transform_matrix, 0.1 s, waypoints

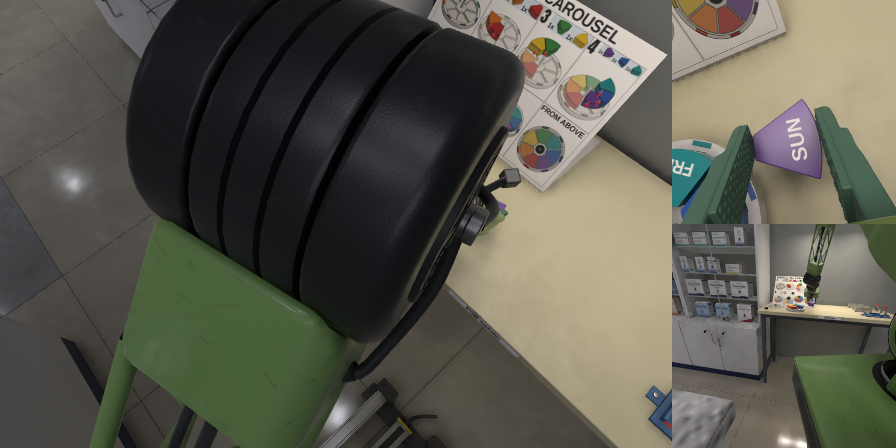R 947 -76 865, 62 -30 -72, -45 -89 -1, 47. Base. Camera 469 -68 1596, 36 26 -90, 53 -84 -3
matrix: 0.642 -0.449 0.622 0.947 -0.331 -0.894 -0.303 -0.076 0.692 -0.011 -0.722 0.865; gripper: 0.047
base: 0.000 0.000 0.000

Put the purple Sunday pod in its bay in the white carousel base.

matrix: 0.511 -0.672 0.536 0.923 -0.474 -0.740 -0.477 -0.009 0.717 -0.011 -0.697 0.886; gripper: 0.041
base: 0.000 0.000 -0.001
